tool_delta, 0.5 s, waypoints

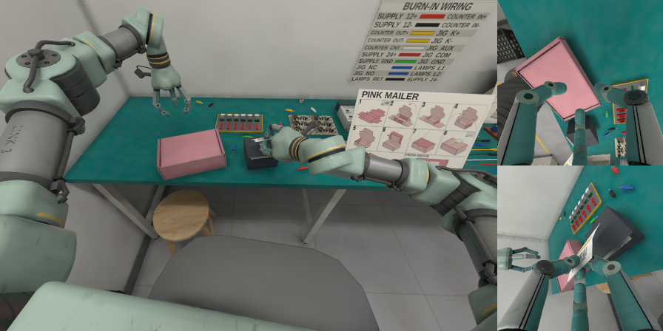R 58 394 439, -42 50 76, 9 85 -51, 0, tips 0 -8 146, 5 3 145, -5 3 146. L -259 380 588, 0 100 0, -27 0 96, 49, tips 0 32 147, 28 -16 147, -28 -16 147. Base. Head 9 49. Camera 1375, 0 76 65, 100 0 0

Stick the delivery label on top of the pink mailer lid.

R346442624493488494509t500515491i482490486m519489485 L501501500500500500501t500500500i500500500m500500499 B500500500
